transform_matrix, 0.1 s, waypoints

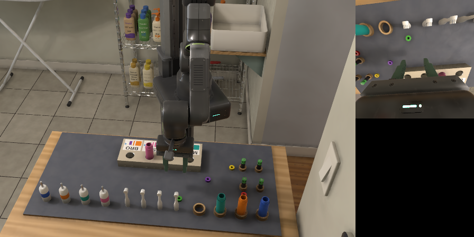R 482 -228 98, 0 0 -100, -43 -90 0, 48. Base. Camera 1273 -495 1026, -72 25 -65, 33 94 0
matrix: 0.903 -0.430 -0.004 0.482 -0.430 -0.903 0.004 -0.228 -0.006 -0.002 -1.000 0.098; gripper: 0.048
base: 0.000 0.000 0.000

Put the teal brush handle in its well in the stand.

matrix: 0.908 -0.420 -0.005 0.565 -0.420 -0.908 0.000 -0.173 -0.004 0.002 -1.000 0.108
